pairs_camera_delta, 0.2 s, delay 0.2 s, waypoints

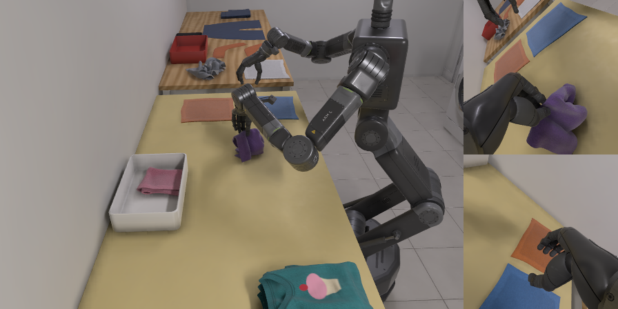R 79 -330 1728, -6 85 53, -100 -3 -6, 50, tips 15 14 124, 21 80 125, 4 79 125, -13 80 122, -28 82 109. L 60 -93 1524, 3 85 52, 4 52 -85, 1, tips 18 -36 125, 21 -54 127, 3 -51 127, -12 -47 122, -28 -49 109. Base. Camera 823, -3 -85 -53

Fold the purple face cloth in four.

R: position x=+0 y=+0 z=+0 grip=+1 thumb thumb_x=+0 thumb_y=+0 thumb_z=+0 index index_x=+0 index_y=+0 index_z=+0 middle middle_x=+0 middle_y=+0 middle_z=+0 ring ring_x=+0 ring_y=+0 ring_z=+0 little little_x=+0 little_y=+0 little_z=+0 | L: position x=+0 y=+6 z=+3 rotation rx=+0.7 ry=+0.0 rz=+0.0 thumb thumb_x=+2 thumb_y=-39 thumb_z=-21 index index_x=-2 index_y=+23 index_z=-11 middle middle_x=+2 middle_y=+14 middle_z=-8 ring ring_x=-1 ring_y=+0 ring_z=-1 little little_x=+0 little_y=+0 little_z=+0 | base forward=+0 left=+0 turn_left=+0.0
